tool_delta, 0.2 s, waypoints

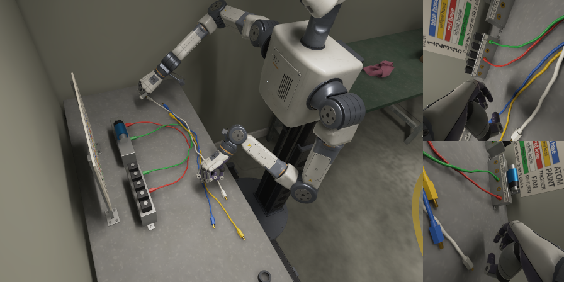R -244 964 1092, -46 84 27, -49 1 -87, 13, tips 17 27 107, 18 67 108, 6 43 74, -10 41 66, -21 39 59. L 89 961 600, 12 88 -47, 97 0 25, 13, tips 18 -27 107, 18 -67 108, 6 -44 74, -10 -40 66, -22 -39 59. Base. Camera 1026, 7 76 64, 100 -9 0

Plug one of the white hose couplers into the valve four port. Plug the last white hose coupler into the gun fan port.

R499483512506494510501t500500500i500500500m500500500r500500500l500500500 L503524509491494485501t500500500i500500500m500500500r500500500l501500500 B500500500
